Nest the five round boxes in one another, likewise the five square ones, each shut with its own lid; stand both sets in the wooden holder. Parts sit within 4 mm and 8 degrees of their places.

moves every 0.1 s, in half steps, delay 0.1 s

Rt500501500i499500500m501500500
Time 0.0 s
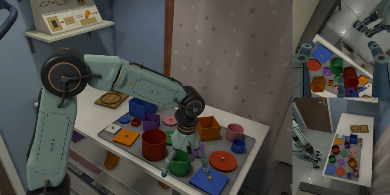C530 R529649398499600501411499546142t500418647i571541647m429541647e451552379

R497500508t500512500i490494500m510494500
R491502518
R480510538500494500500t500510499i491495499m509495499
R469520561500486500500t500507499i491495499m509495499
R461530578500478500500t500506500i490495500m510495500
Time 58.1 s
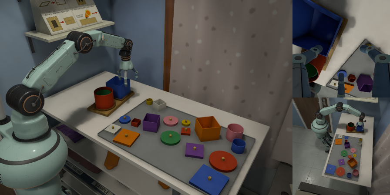C530 R465672605499600500584501445107t500438647i553531647m447531647e414583538

R525510484
R510504493
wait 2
R500500500
hold
B500498500
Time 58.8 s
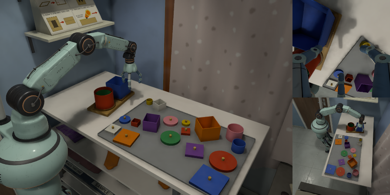C530 R469674602500600500583500444107t500438647i553531647m447531647e418584537

B500495500
B500492500
B499489500
B499485500
B499482500
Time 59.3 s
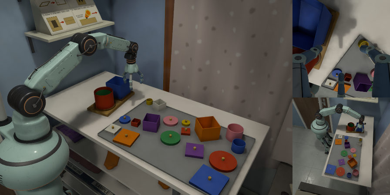C530 R472674599500600500583500444107t500438647i553531647m447531647e420584535

B500480500
B500477500
B499474500
B499472500
B499470500
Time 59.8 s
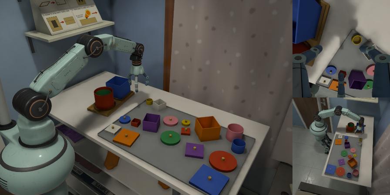C530 R481674592500600500583500444107t500438647i553531647m447531647e429584527

B499468500
B498466500
B498464500
B499464500
B499462500
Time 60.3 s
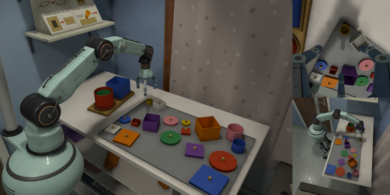C530 R496674579500600500583500444107t500438647i553531647m447531647e443584516

B499462500
B499462500
B499461500
B498461500
B498462501
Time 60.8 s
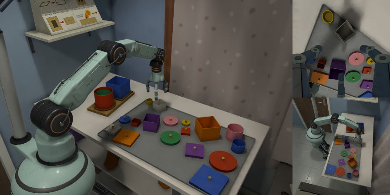C530 R513674566500600500583500444107t500438647i553531647m447531647e459584502

B499463501
B499464500
B499465500
B499467500
B499468500
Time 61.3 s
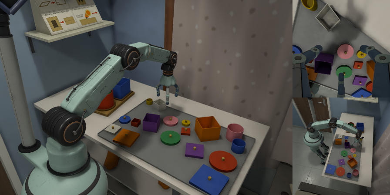C530 R528674553500600500583500445107t500438647i553531647m447531647e475584489

B499470500
B499473500
B499476500
B499478500
B499481500
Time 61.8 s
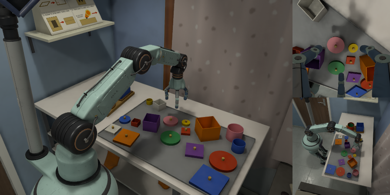C530 R540674543500600500583501444107t500438647i553531647m447531647e487584479

B499484500
B500486500
B500490500
B500493500
hold
